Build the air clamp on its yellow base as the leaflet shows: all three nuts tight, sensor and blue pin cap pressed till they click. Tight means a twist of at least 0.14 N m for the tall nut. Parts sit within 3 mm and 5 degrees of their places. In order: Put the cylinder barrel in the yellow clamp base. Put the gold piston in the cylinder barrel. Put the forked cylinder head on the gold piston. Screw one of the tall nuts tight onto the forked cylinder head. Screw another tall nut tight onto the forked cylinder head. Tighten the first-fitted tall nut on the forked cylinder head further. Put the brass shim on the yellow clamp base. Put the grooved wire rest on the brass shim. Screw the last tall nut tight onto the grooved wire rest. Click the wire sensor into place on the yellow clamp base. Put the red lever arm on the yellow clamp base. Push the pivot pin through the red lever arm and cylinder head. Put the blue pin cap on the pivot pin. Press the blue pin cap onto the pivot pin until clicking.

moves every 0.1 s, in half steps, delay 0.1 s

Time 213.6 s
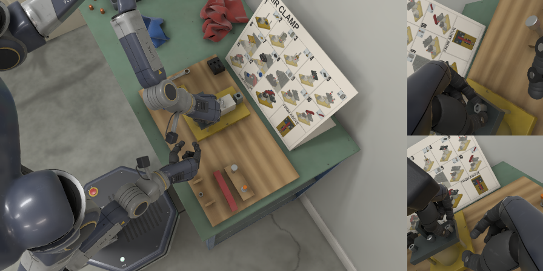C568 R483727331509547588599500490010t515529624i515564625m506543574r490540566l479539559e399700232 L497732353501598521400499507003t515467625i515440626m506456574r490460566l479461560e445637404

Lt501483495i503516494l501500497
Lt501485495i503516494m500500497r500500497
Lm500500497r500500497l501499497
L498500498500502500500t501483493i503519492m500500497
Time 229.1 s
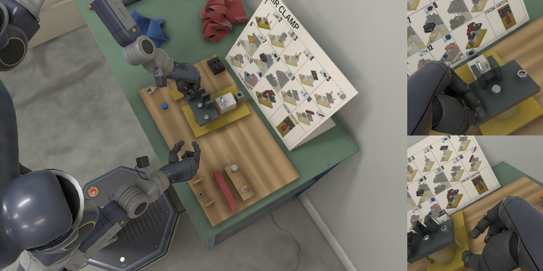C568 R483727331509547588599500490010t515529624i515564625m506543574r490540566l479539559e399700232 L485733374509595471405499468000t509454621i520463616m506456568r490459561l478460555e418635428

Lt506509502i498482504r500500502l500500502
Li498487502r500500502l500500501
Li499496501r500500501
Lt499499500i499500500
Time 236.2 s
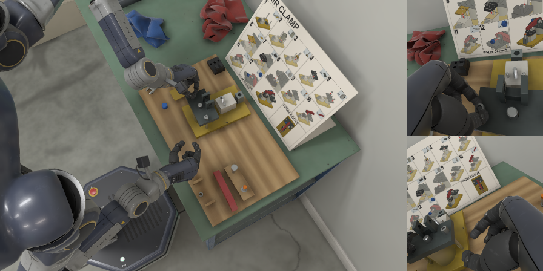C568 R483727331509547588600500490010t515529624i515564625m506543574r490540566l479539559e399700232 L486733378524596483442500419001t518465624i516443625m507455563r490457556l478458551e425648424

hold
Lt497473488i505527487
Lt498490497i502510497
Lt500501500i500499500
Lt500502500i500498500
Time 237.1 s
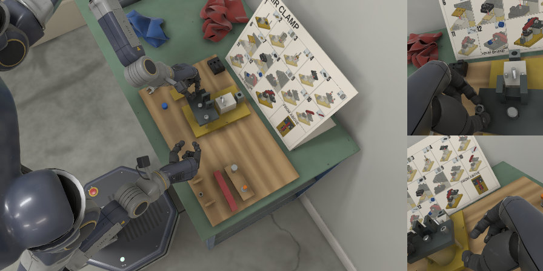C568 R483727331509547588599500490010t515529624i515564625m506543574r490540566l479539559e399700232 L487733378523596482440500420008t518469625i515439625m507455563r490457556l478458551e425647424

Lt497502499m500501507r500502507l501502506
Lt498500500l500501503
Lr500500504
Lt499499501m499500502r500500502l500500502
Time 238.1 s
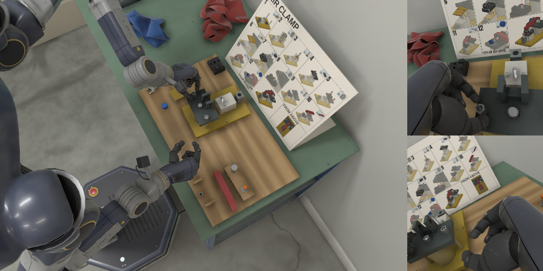C568 R483727331509547588599500490010t515529624i515564625m506543574r490540566l479539559e399700232 L486732378524596483443499418010t515471625i515435625m506457573r490459566l479461559e425647424

L497500492500454500500m500499501e538530469
L499498494502456500500
L499498496502472500500
L496500497
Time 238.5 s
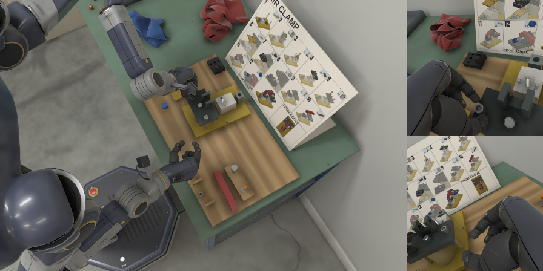C568 R483727331509547588599500490010t515529624i515564625m506543574r490540566l479539559e399700232 L486732377528596491471500404010t514471624i515435625m506456574r490459566l479461559e432653419

Lt501500500
hold
Lt500497500i500504500
Lt500496500i501505500
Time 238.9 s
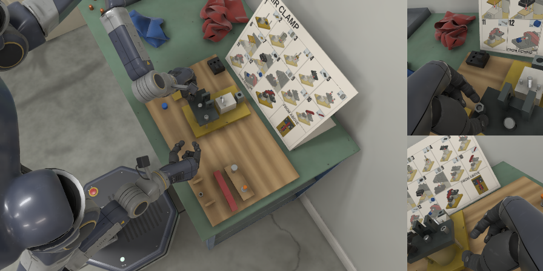C568 R483727332509547588599500490010t515529624i515564625m506543574r490540566l479539559e399700232 L486732377528596492473500404010t515471624i515435625m506456574r490459566l479461559e432654418

Li501505500
Lt500497500i501505500
L498498500500502498500t500497500i500505500
L498498500500512498500i499500500
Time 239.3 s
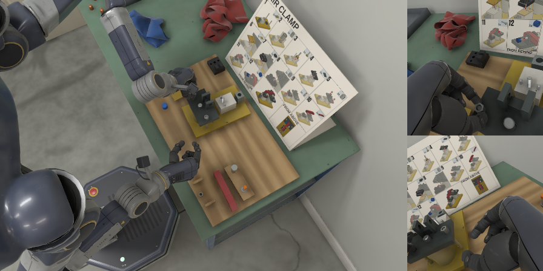C568 R483727331509547588599500490010t515529624i515564625m506543574r490540566l479539559e399700232 L486732377528596492473500404004t515467624i516441626m506456574r490459566l479461559e432654418

L498500500500522500500t500499500i500504499
L498500500500526500500t501493498i502510497m500500498r500500498l500500499
L498500500500526500500t501488496i503516494m500500497r500500497l500500497e484476516
L498498500500516500500t501486495i503517494m500500497l501500497
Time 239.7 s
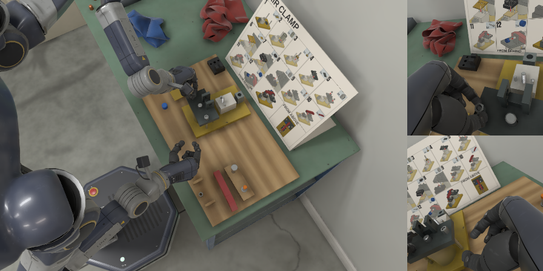C568 R483727332509547588600500490010t515529624i515564625m506543574r490540566l479539559e399700232 L486732377527596488457500410002t516466624i516442626m506456573r490459565l479461559e430652421

Lt500485495i503517494m500500497r500500497
Lm500500497r500500497l501499498
L498498498m500500497l500500498
L498498498498502500500t500481493i503520491m500500497r500500497l500500498
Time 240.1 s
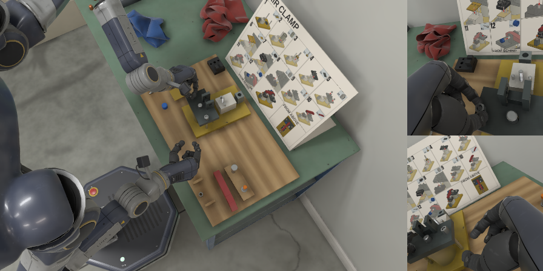C568 R483727332509547588599500490010t515529624i515564625m506543574r490540566l479539559e399700232 L486732377526596487453500412002t517466624i517442626m506456570r490460562l479460556e429649421

L500498498498514500500t501471487i505531484m500500497l500500498
L500498498500524500500t502466483i506535480m500500497r500499497l500499498
L498498498500518500500i507535480m500500497l500499498
Lm500500497r500499498l500499498
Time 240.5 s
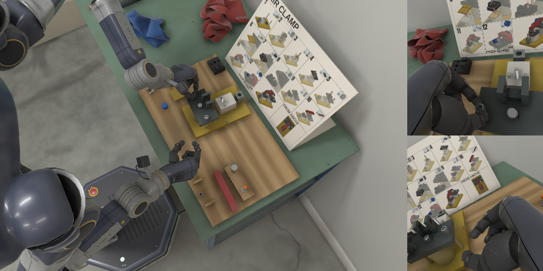C568 R483727332509547588600500490010t515529624i515564625m506543574r490540566l479539559e399700232 L486733378524596484444500417001t518465624i516443626m506456566r490459559l479460553e426648423

Lr500499498
Lt500466483m500499498l500499499
L498498498500502500500
L500498498500510500500r500499499
L500498498500516500500
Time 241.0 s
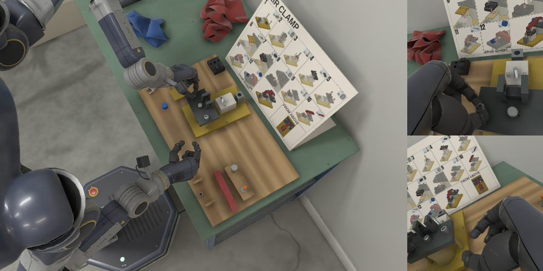C568 R483727332509547588599500490010t515529624i515564625m506543574r490540566l479539559e399700232 L486733378524596483442500418001t518465624i516443626m507455563r490458557l478458551e426648424

L500498498500512500500
hold
hold
L500498498500510498500t498466483e493490505
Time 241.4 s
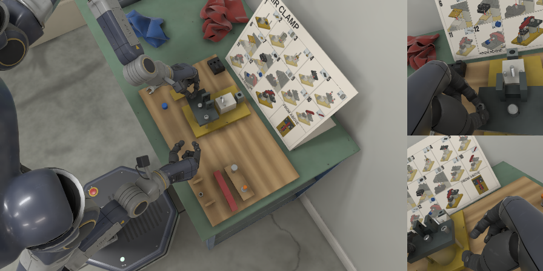C568 R483727332509547588600500490010t515529624i515564625m506543574r490540566l479539559e399700232 L486733378522596482437500422001t519465624i516443626m507455563r490457556l478458551e424646425

L500498498500518498500
L500498498498514500500
hold
hold
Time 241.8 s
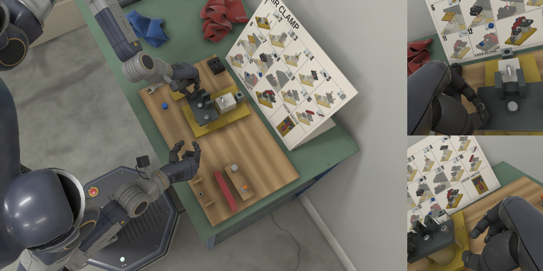C568 R483727332509547588600500490010t515529624i515564625m506543574r490540566l479539559e399700232 L486733378521596480431500428001t519465624i516443626m507455563r490457556l478458551e422645426

L501498496500500500500
Lt496466483
hold
Lt497473488i506528486
Lt499491497i502510497
Lt501501500i500499500
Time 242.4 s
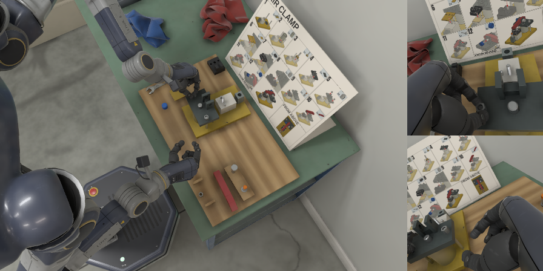C568 R483727332509547588599500490010t515529624i515564625m506543574r490540566l479539559e399700232 L486732378521596480431500428002t518465624i516443626m507455563r490457556l478458551e422644426

Lt501502500i500498500
Lt500503500i500497500
Lt500504500i500497500
Lt498504500i499495499m500502503r500501502l501502502
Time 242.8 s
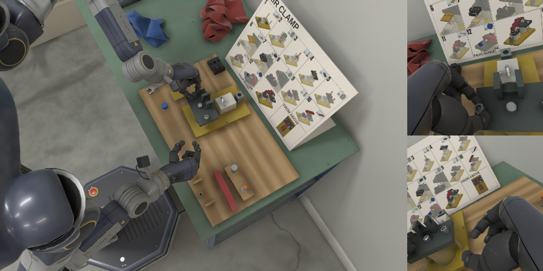C568 R483727332509547588599500490010t515529624i515564625m506543574r490540566l479539559e399700232 L487732377521596479430500428007t519468624i516439626m507455563r490457556l478458551e422644426

Lt497502500i499496499m500501503r500502506l501503503
Li499498500m500501507r500501505l501502506
Lm500500504r500501503l500501505
Li500501500r500500502
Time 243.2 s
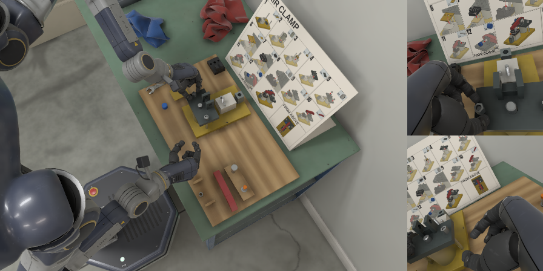C568 R483727331509547588599500490010t515529624i515564625m506543574r490540566l479539559e399700232 L486732377521596479430500428011t516471624i515435626m507456568r490459561l479461556e422644426

Lm500500502r500500502l500500503
Lr500500502
Lm500500502r500500502
Lm500500502r500500502
L498496500m499500502
L498478500m499500502r500500502
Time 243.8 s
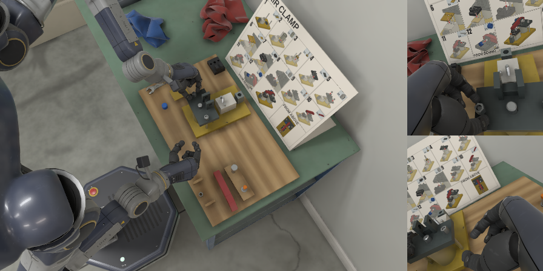C568 R483727332509547588599500490010t515529624i515564625m506543574r490540566l479539559e399700232 L486732377521596479431500428010t516471624i515436625m507457571r490459565l479461559e422644426

L498458498m500500502r500501501e496464501
L498442498m500500502e494450499
L498434498e488446500
L498444498e488456500
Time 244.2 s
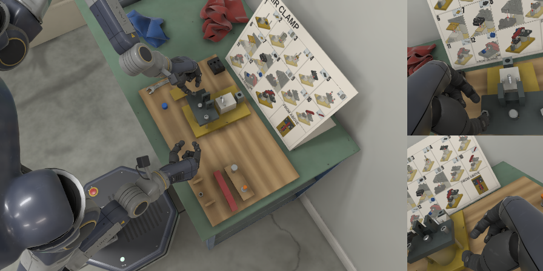C568 R483727332509547588599500490010t515529624i515564625m506543574r490540566l479539559e399700232 L486722377521596479431500428010t516471624i515436625m506457574r490460566l479461559e421638426

L498460498e490468501
L500478500
hold
hold
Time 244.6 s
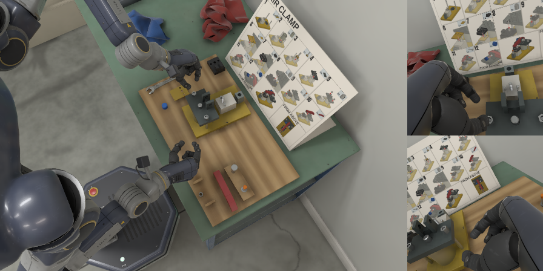C568 R483727331509547588599500490010t515529624i515564625m506543574r490540566l479539559e399700232 L486715377521596479431500428010t516471624i515436625m506457574r490460566l479461559e419630426

hold
Lt499500500
Lt499504501i500494501m500500504
Lt499516502i501481502m499497520
Lt500530501i503470501m498477542
Lt500535498i507467498m499445546
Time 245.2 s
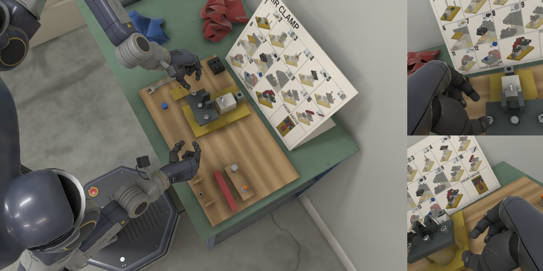C568 R483727332509547588599500490010t515529624i515564625m506543574r490540566l479539559e399700232 L487715377521596479431500428018t515476625i515429627m506457580r490460566l479461559e419630426

Lt500527497i506477497m499446530
Li506487497m502458509
Lm502481500
hold
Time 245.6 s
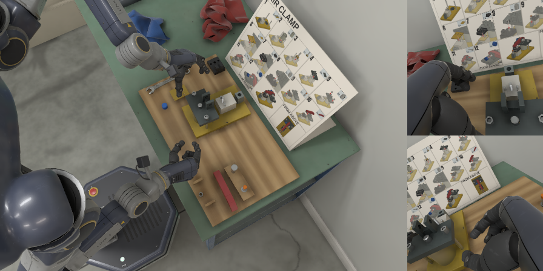C568 R483727332509547588599500490010t515529624i515564625m506543574r490540566l479539559e399700232 L487715377521596479431500428096t515511623i522395625m505402626r490460566l479461559e419630426

hold
hold
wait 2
L496496499t500498501i500502501m500501500
L494484503500498500500t500486502i500514502m500509500
